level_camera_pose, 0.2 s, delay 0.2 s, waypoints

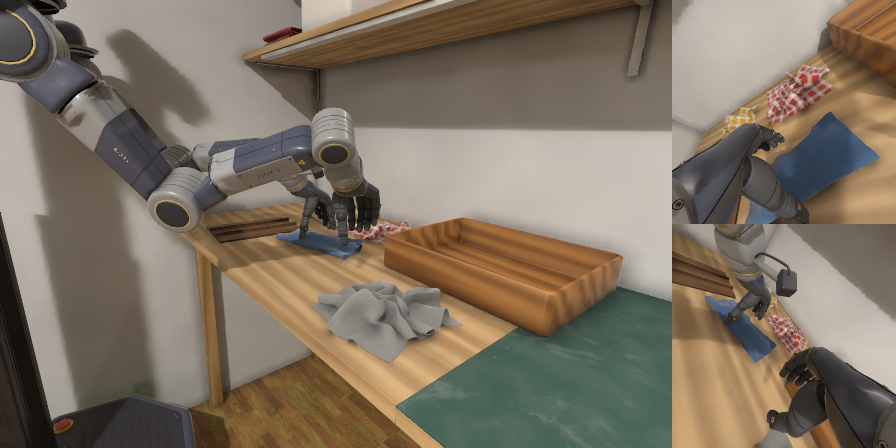R 29 208 696, 5 99 13, 33 -14 93, 50, tips 15 14 124, 21 79 125, 4 79 125, -12 79 121, -27 81 109. L -45 265 904, 1 100 1, -66 1 -75, 96, tips 15 9 124, 21 -103 125, 4 -103 126, -12 -104 122, -28 -102 103. Base. Camera 1070, 0 27 96, 100 -1 0
R507552424505599513533486593050t500500500i500500500m500500500r500500500l500500500 L489566476501600501434501425096t500500500i500500500m500500500r500500500l500500500 B500500500

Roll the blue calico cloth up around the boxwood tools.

L489571476501600501434502425096t500499500
